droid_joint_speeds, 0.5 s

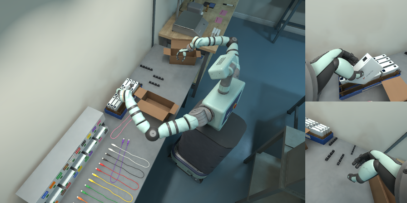R joints 87 85 -65 115 110 -67 78, 501 -204 226, -12 37 -92, 99 6 -11, 27, tips 12 20 104, 20 59 105, 5 59 105. L joints 53 73 -20 85 106 -76 71, 607 358 233, 13 -60 -79, -95 -31 8, 18, tips 12 -24 104, 20 -55 105, 5 -54 105. Torso joints 236. Base. Camera -84 922 1348, 35 -46 -81, -77 -64 3

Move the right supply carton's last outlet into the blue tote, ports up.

[-0.19, 0.61, 0.07, 0.31, -0.10, 0.05, -0.60, 0.66, 0.000, 0.000, 0.000, 0.000, 0.000, 0.000, 0.000, 0.000, 0.000, 0.06, 0.10, -0.15, 0.19, -0.43, -0.12, -0.06, 0.96, 0.000, 0.000, 0.000, 0.000, 0.000, 0.000, 0.000, 0.000, 0.000, 0.000, 0.000, 0.000, 0.000]
